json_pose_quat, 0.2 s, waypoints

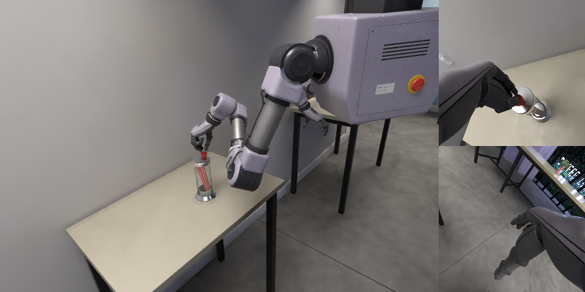R 587 -185 134, 6 1 -100, -56 -82 -4, 96, tips 15 -12 123, 26 105 124, 5 106 125, -16 106 122, -40 102 103. L 379 445 243, 0 0 -100, -43 -90 0, 5, tips 15 -37 124, 21 -57 125, 5 -57 125, -11 -40 66, -27 -38 59. Base. Camera -656 560 763, 88 -16 -45, -21 -97 -8
{"right": {"position": [0.587, -0.185, 0.134], "rotation": [0.014, -0.955, 0.296, -0.028], "gripper": 0.096, "thumb": [0.015, -0.012, 0.123], "index": [0.026, 0.105, 0.124], "middle": [0.005, 0.106, 0.125], "ring": [-0.016, 0.106, 0.122], "little": [-0.040, 0.102, 0.103]}, "left": {"position": [0.379, 0.445, 0.243], "rotation": [0.000, 0.975, -0.222, 0.000], "gripper": 0.005, "thumb": [0.015, -0.037, 0.124], "index": [0.021, -0.057, 0.125], "middle": [0.005, -0.057, 0.125], "ring": [-0.011, -0.040, 0.066], "little": [-0.027, -0.038, 0.059]}, "base": [0.000, 0.000, 0.000]}

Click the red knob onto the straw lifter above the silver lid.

{"left": {"position": [0.379, 0.444, 0.237]}}
